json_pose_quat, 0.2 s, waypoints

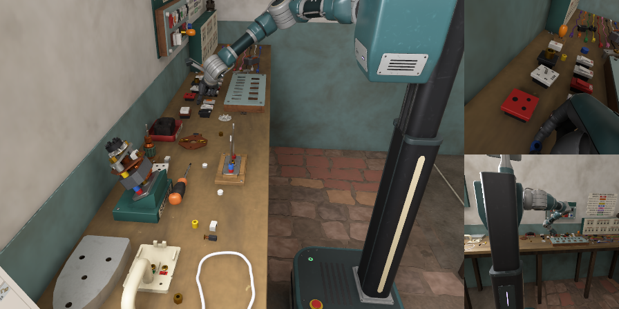R 627 -409 817, 37 1 -93, 1 -100 0, 2, tips 15 34 124, 17 58 125, 6 44 63, -10 42 57, -22 42 51. Base. Camera 352 962 1375, 8 -86 -51, -100 -10 0
{"arm": {"position": [0.627, -0.409, 0.817], "rotation": [0.003, -0.982, -0.007, -0.190], "gripper": 0.002, "thumb": [0.015, 0.034, 0.124], "index": [0.017, 0.058, 0.125], "middle": [0.006, 0.044, 0.063], "ring": [-0.010, 0.042, 0.057], "little": [-0.022, 0.042, 0.051]}, "base": [0.000, 0.000, 0.000]}

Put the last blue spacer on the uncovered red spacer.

{"arm": {"position": [0.625, -0.401, 0.841], "rotation": [0.004, -0.982, -0.013, -0.190], "gripper": 0.000, "thumb": [0.016, 0.044, 0.121], "index": [0.018, 0.049, 0.122], "ring": [-0.011, 0.042, 0.056], "little": [-0.021, 0.042, 0.051]}}
